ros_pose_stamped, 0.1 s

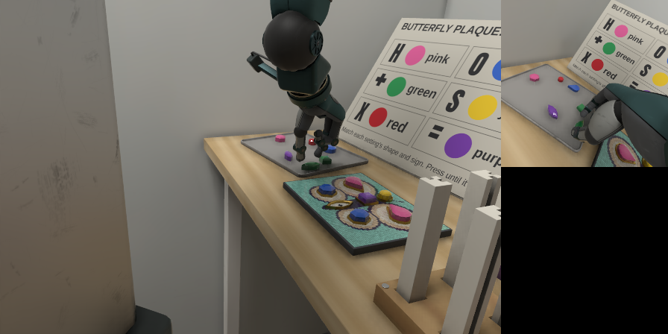R 470 -90 36, 16 22 -96, 81 -59 0, 13, tips 15 27 124, 15 67 125, 7 44 74. Base. Camera -175 -226 262, 87 33 -37, 37 -93 3
pose: {position: {x: 0.4702, y: -0.0904, z: 0.0358}, orientation: {x: -0.882, y: -0.451, z: -0.121, w: 0.062}}
gripper: {position: 0.0133}
thumb: {thumb_x: 0.0151, thumb_y: 0.0271, thumb_z: 0.1244}
index: {index_x: 0.0151, index_y: 0.0672, index_z: 0.1255}
middle: {middle_x: 0.0066, middle_y: 0.0438, middle_z: 0.0742}
base: {forward: 0.0000, left: 0.0000, turn_left: 0.000}

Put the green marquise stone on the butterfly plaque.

pose: {position: {x: 0.4692, y: -0.0899, z: 0.0358}, orientation: {x: -0.906, y: -0.363, z: -0.201, w: 0.080}}
gripper: {position: 0.0132}
thumb: {thumb_x: 0.0151, thumb_y: 0.0272, thumb_z: 0.1244}
index: {index_x: 0.0150, index_y: 0.0675, index_z: 0.1255}
middle: {middle_x: 0.0065, middle_y: 0.0439, middle_z: 0.0745}
base: {forward: 0.0002, left: 0.0000, turn_left: 0.000}
